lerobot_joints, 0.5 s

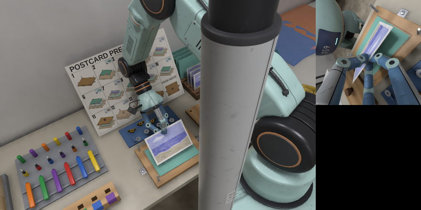R joints -19 50 99 8 71 7, 301 149 883, -70 -8 -71, 70 7 -71, 0, tips 0 -7 147, 6 5 147, -6 5 146. Torso joints 319. Base. Camera -150 318 1559, 63 -22 -75, -42 -90 -8
{"j1.pos": -19.0, "j2.pos": 50.3, "j3.pos": 99.4, "j4.pos": 8.2, "j5.pos": 70.6, "j6.pos": 7.5, "grip.pos": 0, "thumb_x.pos": 0.0, "thumb_y.pos": -6.9, "thumb_z.pos": 146.5, "index_x.pos": 5.5, "index_y.pos": 4.7, "index_z.pos": 146.6, "middle_x.pos": -6.0, "middle_y.pos": 4.9, "middle_z.pos": 146.1, "t1.pos": 318.7, "forward.pos": 0.0, "left.pos": 0.0, "turn_left.pos": 0.0}

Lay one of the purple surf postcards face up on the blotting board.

{"j1.pos": -19.0, "j2.pos": 50.8, "j3.pos": 99.0, "j4.pos": 8.5, "j5.pos": 70.5, "j6.pos": 7.3, "grip.pos": 0, "thumb_x.pos": 0.0, "thumb_y.pos": 4.7, "thumb_z.pos": 140.0, "index_x.pos": -6.8, "index_y.pos": -4.5, "index_z.pos": 138.0, "middle_x.pos": 6.6, "middle_y.pos": -4.0, "middle_z.pos": 137.4, "t1.pos": 318.7, "forward.pos": 0.0, "left.pos": 0.0, "turn_left.pos": 0.0}
